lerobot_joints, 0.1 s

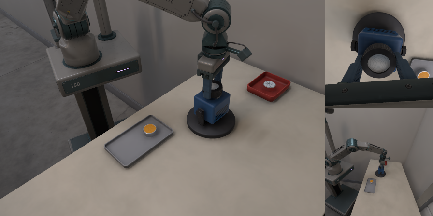R joints -3 48 45 79 -35 66 -157, 583 293 137, 1 0 -100, 49 -87 0, 56. Torso joints 536. Camera 1117 -96 637, -70 29 -66, 44 90 -7
{"j1.pos": -3.0, "j2.pos": 48.1, "j3.pos": 44.9, "j4.pos": 79.3, "j5.pos": -35.1, "j6.pos": 66.5, "j7.pos": -157.3, "grip.pos": 51, "t1.pos": 535.7}

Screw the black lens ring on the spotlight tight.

{"j1.pos": -3.5, "j2.pos": 47.8, "j3.pos": 44.1, "j4.pos": 79.3, "j5.pos": -34.5, "j6.pos": 66.3, "j7.pos": -154.2, "grip.pos": 41, "t1.pos": 535.7}
